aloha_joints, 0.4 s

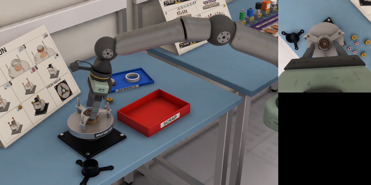R joints 28 57 -7 44 7 63 -4, 691 -393 977, 24 -14 -96, -50 -87 0, 69. Torso joints 494. Base. Camera 1445 669 1810, -58 -63 -51, -73 68 -2
[0.497, 0.989, -0.130, 0.774, 0.130, 1.103, -0.076, 0.63, 0.494, 0.000, 0.000, 0.000]

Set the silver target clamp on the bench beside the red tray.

[0.497, 0.991, -0.130, 0.786, 0.130, 1.088, -0.077, 0.63, 0.494, 0.000, 0.000, 0.000]
